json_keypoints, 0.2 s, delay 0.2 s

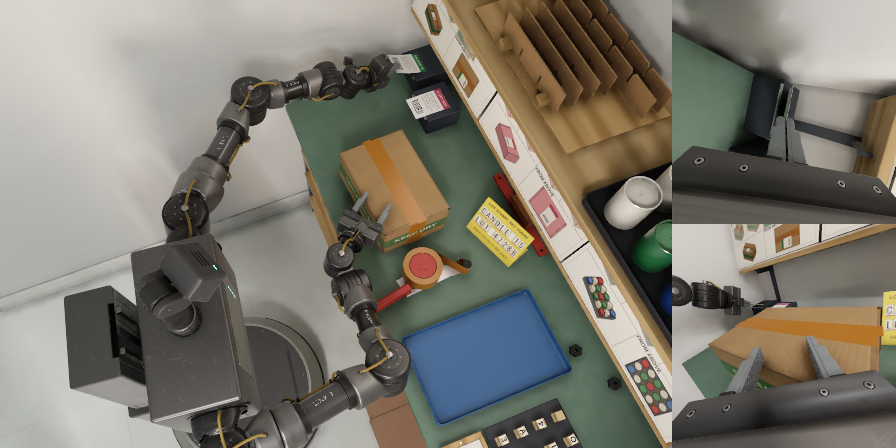R 537 277 146, 69 70 -16, 71 -70 0, 60. L 727 720 116, 80 41 -44, 46 5 88, 0. Base. Camera 295 -357 1535, 8 40 -91, 97 -25 -3
{"right": {"points": [454.1, 192.1, 165.6, 508.3, 304.7, 146.3, 565.6, 248.5, 146.0]}, "left": {"points": [631.1, 670.3, 169.3, 731.6, 720.0, 125.3, 722.2, 719.0, 107.4]}, "base": [0.0, 0.0, 0.000]}

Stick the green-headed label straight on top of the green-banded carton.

{"right": {"points": [455.7, 192.0, 160.1, 509.6, 304.2, 137.3, 566.9, 248.0, 137.4]}, "left": {"points": [567.1, 644.9, 201.3, 680.3, 678.0, 176.7, 674.3, 678.0, 157.6]}, "base": [0.1, 0.0, 0.000]}
